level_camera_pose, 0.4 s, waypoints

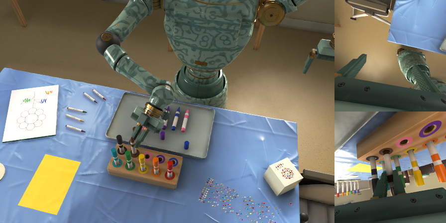R -112 929 552, -49 60 -63, 79 0 -62, 14. L 548 743 726, 0 100 0, -97 0 23, 110. Base. Camera 1046, 0 80 60, 100 -1 0
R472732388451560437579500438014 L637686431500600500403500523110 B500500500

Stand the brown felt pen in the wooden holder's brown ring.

R472739388451560437579500438030 L637686432
